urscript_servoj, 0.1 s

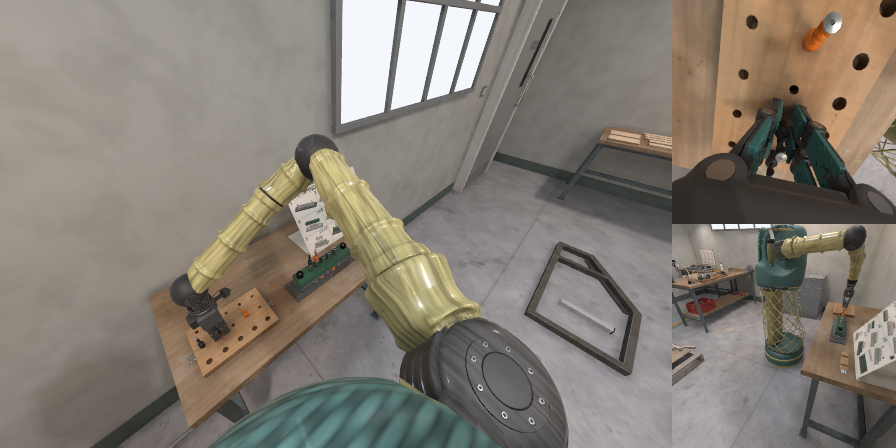R joints 101 22 53 110 -91 -56 -6, 624 7 864, -1 0 -100, -100 -2 1, 16. Torso joints 750. Base. Camera 114 -57 1608, 57 -51 -64, -66 -75 0
servoj([1.7558, 0.3759, 0.9249, 1.9218, -1.5904, -0.9730, -0.1021])
rq_move(219)
set_torso([0.750])
set_base([0.000, 0.000, 0.0000])

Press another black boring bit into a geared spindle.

servoj([1.7601, 0.3772, 0.9259, 1.9243, -1.5869, -0.9745, -0.1031])
rq_move(255)
set_base([0.000, 0.000, -0.0003])
